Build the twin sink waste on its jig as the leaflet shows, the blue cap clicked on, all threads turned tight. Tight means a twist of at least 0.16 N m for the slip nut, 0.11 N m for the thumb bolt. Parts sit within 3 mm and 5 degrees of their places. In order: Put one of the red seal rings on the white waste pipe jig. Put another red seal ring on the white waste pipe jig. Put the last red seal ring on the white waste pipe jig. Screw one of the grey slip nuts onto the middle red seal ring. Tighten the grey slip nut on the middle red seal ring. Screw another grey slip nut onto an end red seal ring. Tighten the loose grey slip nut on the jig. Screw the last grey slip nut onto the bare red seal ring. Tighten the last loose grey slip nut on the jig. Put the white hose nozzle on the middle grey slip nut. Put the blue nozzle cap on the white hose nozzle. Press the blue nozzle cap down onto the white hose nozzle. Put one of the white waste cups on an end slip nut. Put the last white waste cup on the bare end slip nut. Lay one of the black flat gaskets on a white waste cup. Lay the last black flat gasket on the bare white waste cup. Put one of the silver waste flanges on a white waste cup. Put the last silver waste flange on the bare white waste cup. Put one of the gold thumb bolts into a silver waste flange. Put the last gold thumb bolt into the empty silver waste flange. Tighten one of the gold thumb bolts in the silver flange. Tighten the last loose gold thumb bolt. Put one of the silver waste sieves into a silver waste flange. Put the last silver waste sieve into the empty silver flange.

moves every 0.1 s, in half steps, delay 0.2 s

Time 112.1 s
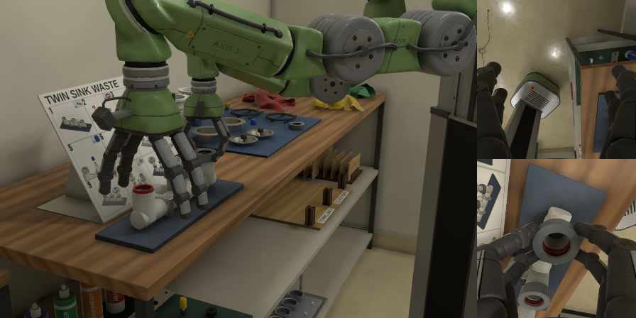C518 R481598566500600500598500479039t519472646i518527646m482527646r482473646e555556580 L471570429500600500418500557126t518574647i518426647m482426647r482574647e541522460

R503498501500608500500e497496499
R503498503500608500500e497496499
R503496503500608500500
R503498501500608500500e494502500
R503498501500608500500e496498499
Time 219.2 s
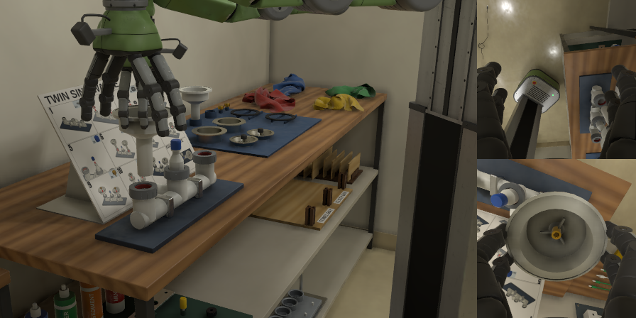C518 R455562512500600501490501401105t518438647i518560647m482559647r482440647e517507558 L463546442500600500417500556126t518574647i518426647m482426647r482574647e533498473

hold
R501496504
hold
R501500502
R497508499
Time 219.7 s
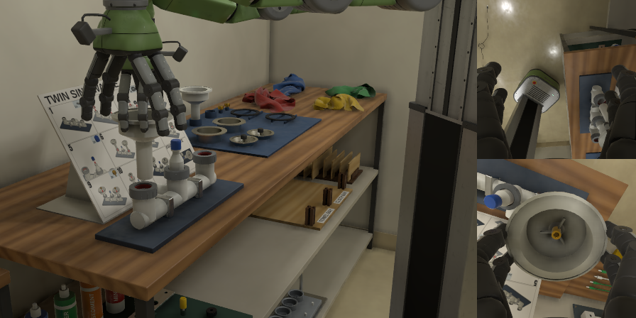C518 R455562511500600500490500400105t518438647i518560647m482559647r482440647e517507557 L463546442500600500417500556126t518574647i518426647m482426647r482574647e533498473

R492518496
R495530497499500498500
R500540500
R503546503
R503546503
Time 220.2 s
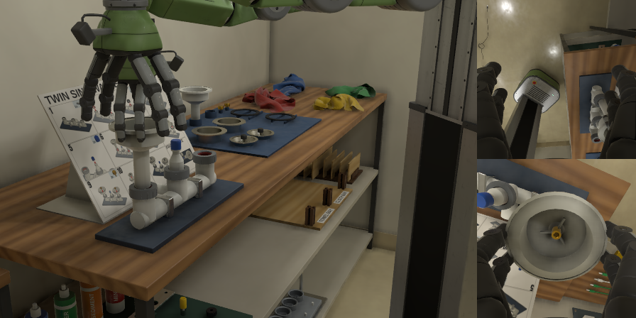C518 R453569510501600500490500400105t518438647i518560647m482559647r482440647e515508556 L463546442500600500417500556126t518574647i518426647m482426647r482574647e533498473

R503534503
R503522503t500509502i500480502m500482502r500522502
R501510504t500503501i500493501m500494501r500507501
Rt500499500i500501500m500501500r500499500
Rt500499500
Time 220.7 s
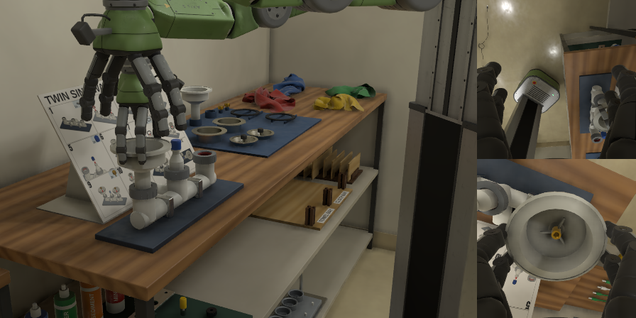C518 R453577510501600500490500400106t518437647i518560647m482560647r482439647e515510556 L463546442500600500417500556126t518574647i518426647m482426647r482574647e533498473

Rt500499500i500502500m500502500r500499500
Rt500498500i500502500m500502500r500499500
Rt500495500i500506501m500506501r500495501
Rt500493499i500508500m500508500r500492500
Rr500494500
Rt500498500
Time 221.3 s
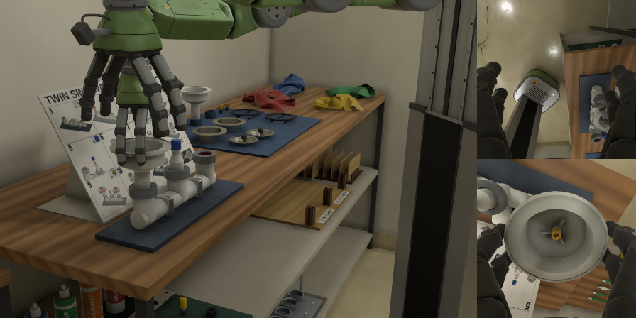C518 R453578510501600500490500400118t518432647i518566647m482566648r482434647e515511556 L463546442500600500417500556126t518574647i518426647m482426647r482574647e533498473

hold
Ri500501500
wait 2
R504484507
R505470517t500499500i500501500m500502500r500499500
R509456541500502500500
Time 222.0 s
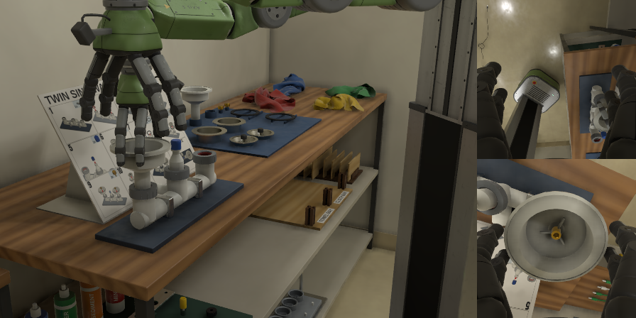C518 R453577510501600500490500400126t518429647i518571647m482570647r482429647e515511557 L463546442500600500417500556126t518574647i518426647m482426647r482574647e533498473

R514452569500504500500
R514460590500506500500
R513474601500508500500
R512486603501508497500
R510496596501508497500
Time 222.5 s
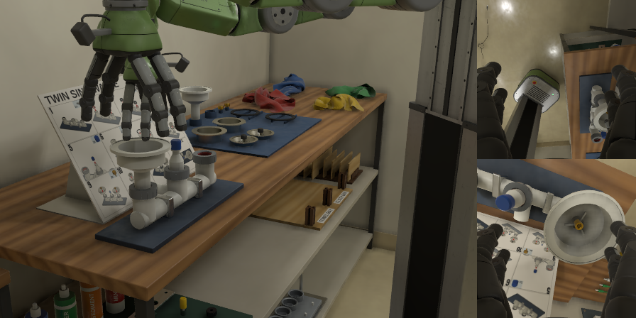C518 R456567525500600499487499401126t518428647i518572647m482573647r482428647e522516568 L463546442500600500417500556126t518574647i518426647m482426647r482574647e533498473

R508500571502506499500
R506500546502504499500
R504498524
hold
hold
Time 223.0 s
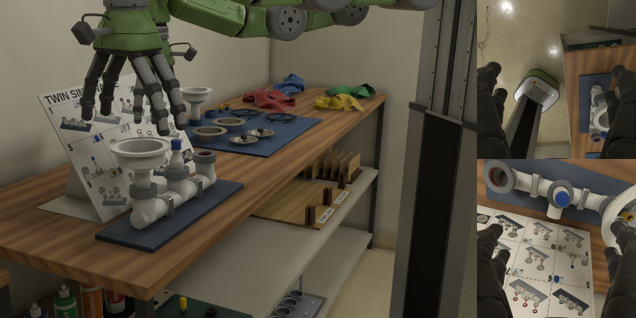C518 R458566544500600499482499402126t518428647i518572647m482572647r482428647e526519577 L463546442500600500417500556126t518574647i518426647m482426647r482574647e533498473

R503500501
hold
hold
B498498500
B492490500
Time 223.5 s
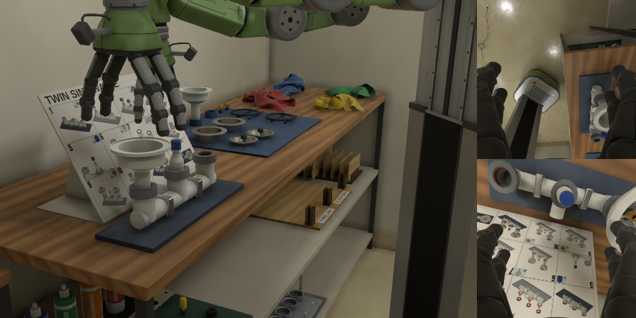C518 R458566544501600500481500402126t518428647i518572647m482572647r482428647e526519577 L463546442500600500417500556126t518574647i518426647m482426647r482574647e533498473

B484479500
B475468500
B469460500
B465454499
B463451499
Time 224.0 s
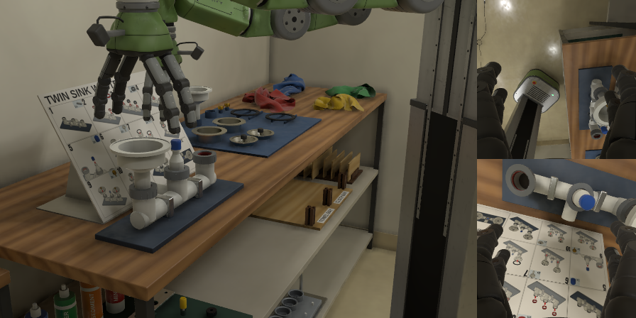C518 R463566558501600500481500402126t518428647i518572647m482572647r482428647e532519592 L468546456500600501417500556126t518574647i518426647m482426647r482574647e539499489

B463452499
B466457500
B472464500
B479473500
B487483499
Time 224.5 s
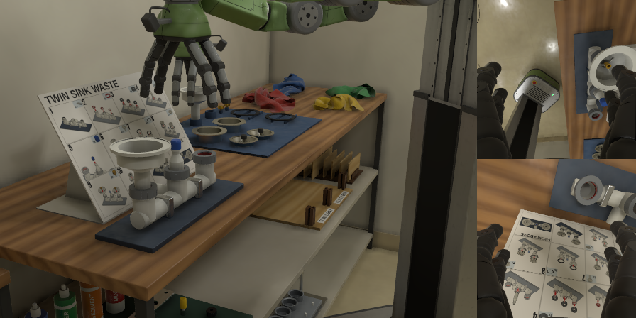C518 R474566590501600499481499402126t518428647i518572647m482572647r482428647e542519621 L479545488500600500417500556126t518574647i518426647m482426647r482574647e549498517

hold
hold
hold
hold
hold
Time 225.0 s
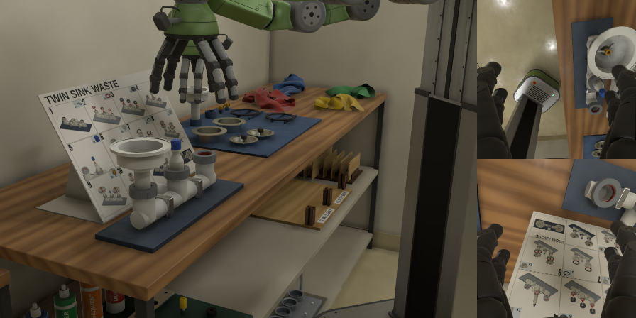C518 R475566593501600500481500402126t518428647i518572647m482572647r482428647e544519626 L481546491500600500417500557126t518574647i518426647m482426647r482574647e550498522

hold
hold
hold
hold
hold
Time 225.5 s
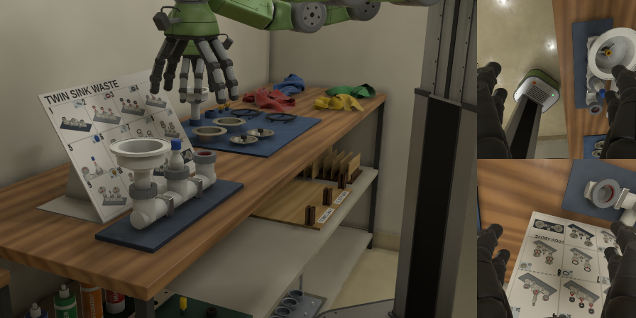C518 R476566594501600499481500402126t518428647i518572647m482572647r482428647e544519626 L481545492500600500418500557126t518574647i518426647m482426647r482574647e551498522

R504500513
R507502535
R511504568500504500500
R515506592500506500500
R514510603500508500500
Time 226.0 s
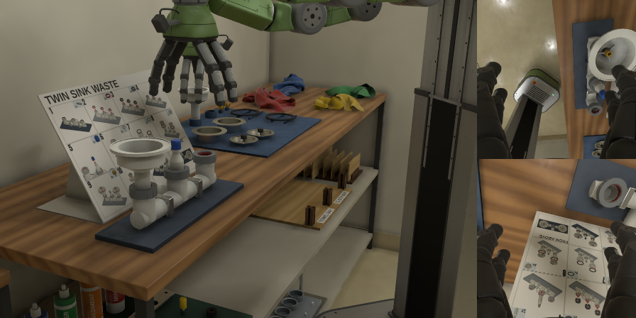C518 R477567601501600500480500402126t518428647i518572647m482572647r482428647e547521630 L481546491500600500418500557126t518574647i518426647m482426647r482574647e551498522

R509512606500510500500
R505512606502510499500
R505512606502508499500
R503510606502508499500
R502510604502510499500
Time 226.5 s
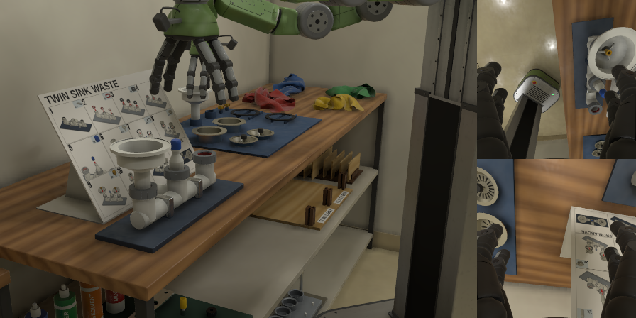C518 R479570629501600499472499404126t518428647i518572647m482572647r482428647e553525641 L481546492500600500418500557126t518574647i518426647m482426647r482574647e551498522

R500510605501510502500
R497510606501510502500
R495510607502510499500e486494534
R492510606502508499500e479490534
R490510604503508501500e476494537
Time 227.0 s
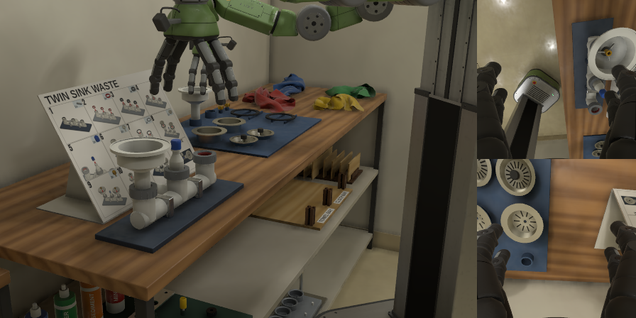C518 R478573658500600499463499407126t518428647i518572647m482572647r482428647e554526651 L481545492500600500418500557126t518574647i518426647m482426647r482574647e551498522

R487512603503510501500e474494538
R485508604503510501500
R483508602500510500500
R481510603500510500500
R479510604503510501500
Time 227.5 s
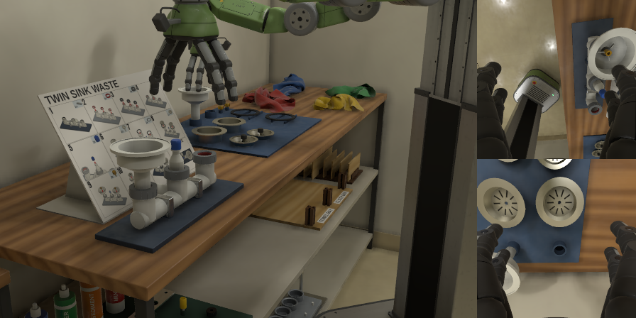C518 R474576686501600499456499410126t518428647i518572647m482572647r482428647e547523662 L481546492500600500418500557126t518574647i518426647m482426647r482574647e551498522

R476508600503508501500
R473508599503508501500
R472508595501508502500
R472506589
R477504566503502503500
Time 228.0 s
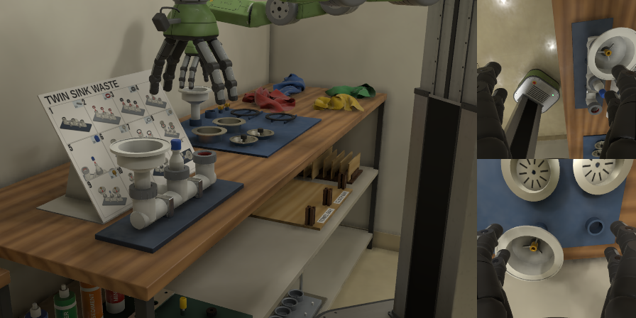C518 R467580714501600499448499414126t518428647i518572647m482572647r482428647e535515678 L481546492500600500418500557126t518574647i518426647m482426647r482574647e551498522

R486500540
R495498516
hold
hold
hold
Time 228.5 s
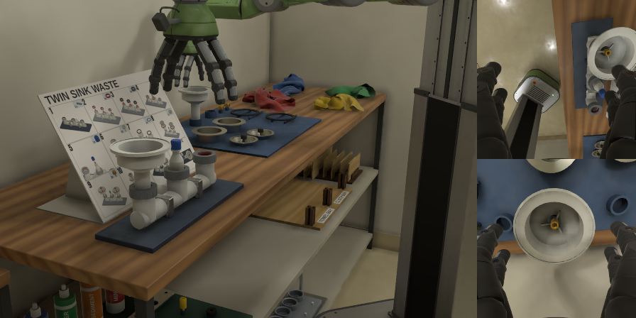C518 R463581725500600500448500415126t518428647i518572647m482572647r482428647e529509685 L481546492500600500418500557126t518574647i518426647m482426647r482574647e551498522

hold
hold
R504498499
hold
hold
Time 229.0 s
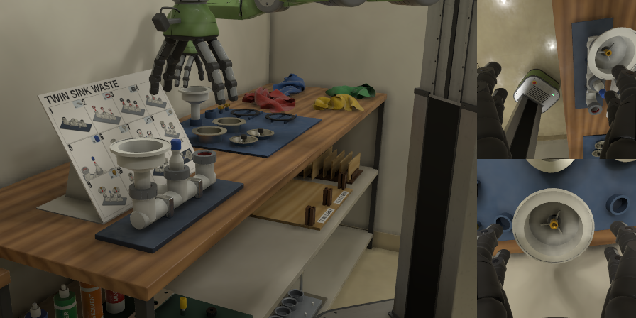C518 R463581725500600500448500415126t518428647i518572647m482572647r482428647e529509685 L481546492500600500418500557126t518574647i518426647m482426647r482574647e551498522

hold
R506506498
R506516500
R506526500
R506532500t500503500i500497500m500498500r500503500
R506528500t500508500i500491500m500493500r500508500
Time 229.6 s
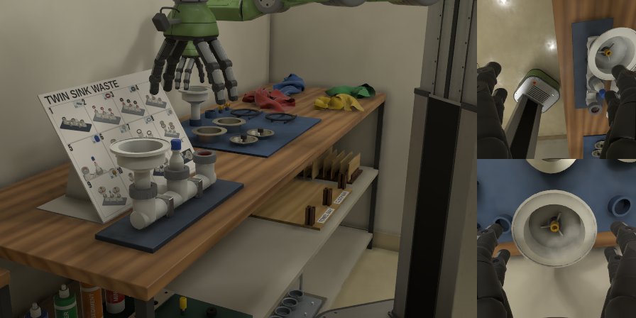C518 R464584725500600500448500415126t518428647i518572647m482572647r482428647e529510685 L481546492500600500418500557126t518574647i518426647m482426647r482574647e551498522

R504518499t500512500i500488500m500489500r500511500
R503508497t500510500i500489500m500490500r500511500
Rt500507500i500496500m500492499r500504500
Rt500497501i500496501m500498501r500503501
R504496499t500504502i500485502m500488502r500513502
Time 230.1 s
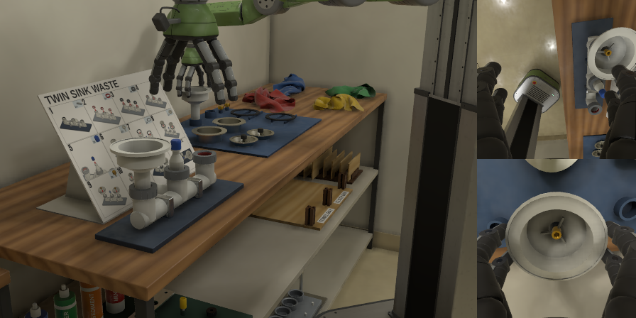C518 R464590725500600500448500415108t519438647i518562646m482563647r482439647e529511685 L481546492500600500418500557126t518574647i518426647m482426647r482574647e551498522

Rt500513503i500475502m500478503r500524502
Rt500517502i500474501m500475502r500527501
Rm500477502
hold
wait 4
R503494497
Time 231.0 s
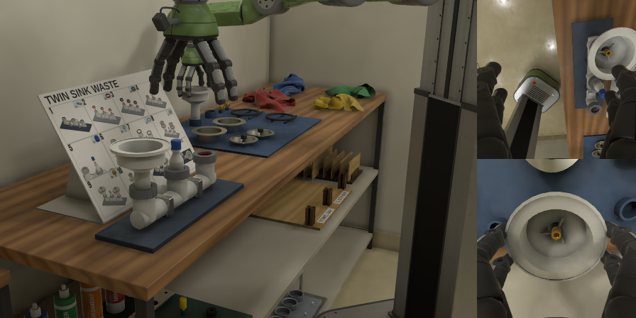C518 R464589725500600500448500415105t519438648i518559647m482560647r482440647e529511685 L481546492500600500418500557126t518574647i518426647m482426647r482574647e551498522

hold
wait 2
R506482498
R504464494
R510454478
R519452454
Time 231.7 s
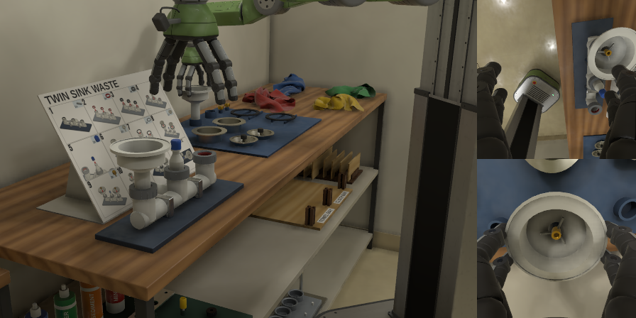C518 R464587725500600500448500415105t519438648i518559647m482560647r482440647e530511685 L481546492500600500418500557126t518574647i518426647m482426647r482574647e551498522

R528460424
R532468405
R534474397499498498500
R531476395
R531478393497498499500
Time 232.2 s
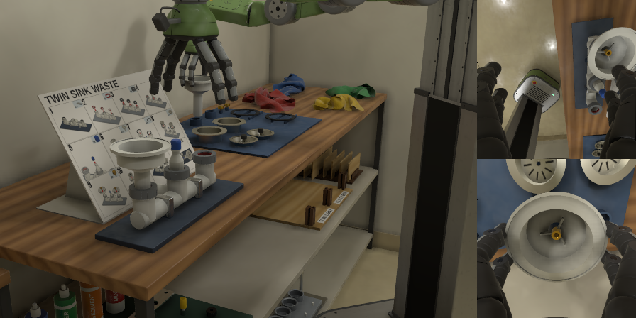C518 R469577708499600501448500415105t519438648i518559647m482560647r482440647e540520671 L481546492500600500418500557126t518574647i518426647m482426647r482574647e551498522

R529478394497498499500
R527478395
R526480393499498498500
R524480391499496498500
R522480392497496499500
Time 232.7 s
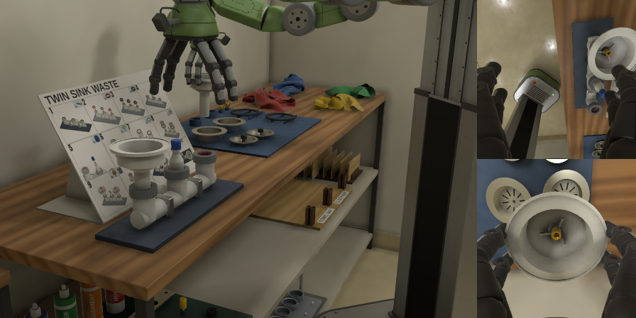C518 R476571680499600501449500414105t519438648i518559647m482560647r482440647e551525658 L481546492500600500418500557126t518574647i518426647m482426647r482574647e550498522

R520480393
R518482393497498499500
R518482393
R516482394499498498500
R514484393500496500500
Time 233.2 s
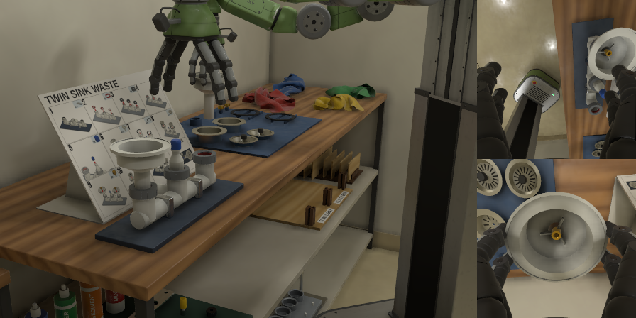C518 R481566651500600500452500412105t519438648i518559647m482560647r482440647e556525647 L481546492500600500418500557126t518574647i518426647m482426647r482574647e550498522

R511486391
R509488392497498499500
R508490394497498499500t499514502
R507492393498498501500
R505494393498498501500
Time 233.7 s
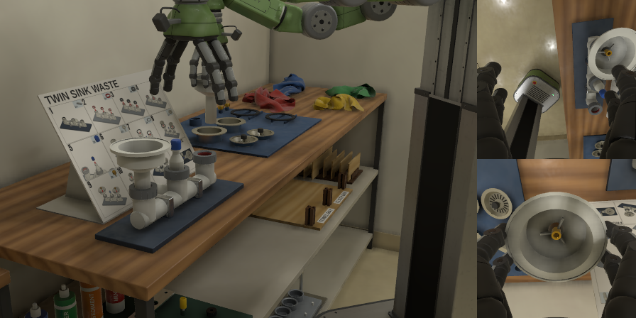C518 R483563622500600501453501412105t519438648i518559647m482560647r482440647e554524638 L481546492500600500418500557126t518574647i518426647m482426647r482574647e551498522

R503494394498496501500
R502494394
R499494393498498501500
R497494394498498501500
R496496396
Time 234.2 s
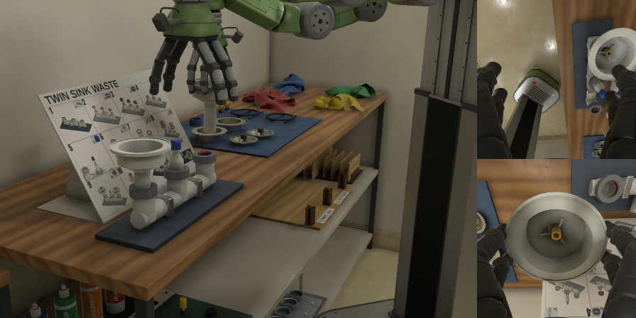C518 R484562592500600501455501410105t518438648i518559647m482560647r482440647e548523624 L481546492500600500418500557126t518574647i518426647m482426647r482574647e551498522

R496498404
R497498427
R498498456
R498498482
hold
